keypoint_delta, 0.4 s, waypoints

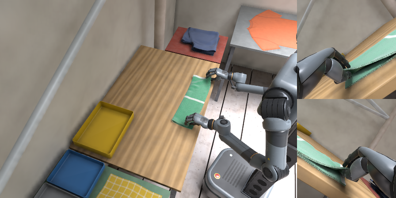R 444 1196 1257, -70 67 25, -63 -74 23, 10, tips 17 35 123, 25 60 126, 6 62 124, -14 60 122. L 258 1199 859, -53 81 25, 72 59 -37, 11, tips 17 -32 123, 25 -59 125, 6 -60 124, -14 -63 122. Base. Camera 1234, 0 75 66, 100 0 0

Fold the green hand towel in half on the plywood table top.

R500495500508511497491491503t500492500i501507499m500505500r499507499 L500498500510508495489491506t500506500i501491499m500492500r500495499 B500500500
